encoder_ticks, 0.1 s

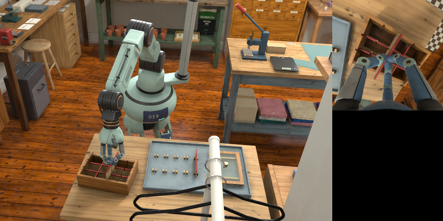R joints 33 34 78 10 46 84, 529 -339 92, 22 -10 -97, -52 -85 -3, 0, tips 0 -10 146, 5 4 145, -6 5 144. Torso joints 239. Base. Camera 1487 -476 988, -77 29 -56, 33 94 3
2426,2432,2939,2162,2575,2999,0,0,-10,146,5,4,145,-6,5,144,239,0,0,2048

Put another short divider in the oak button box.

2426,2432,2940,2162,2574,2999,14,-1,10,134,-13,-13,129,13,-8,129,239,0,0,2048
